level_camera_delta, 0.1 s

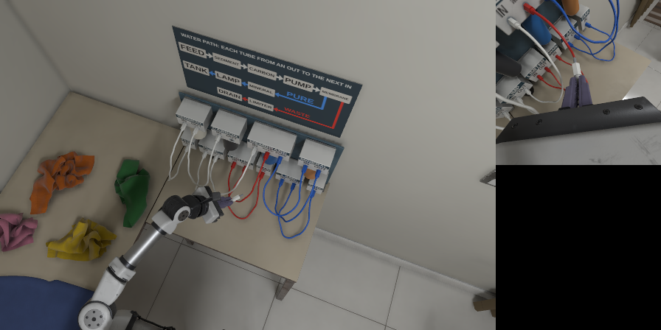R -76 1287 435, 63 70 34, 47 0 -88, 4. Base. Camera 1535, -1 91 40, 100 1 0

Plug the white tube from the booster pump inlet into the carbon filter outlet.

R492483527501481499496 B500500500
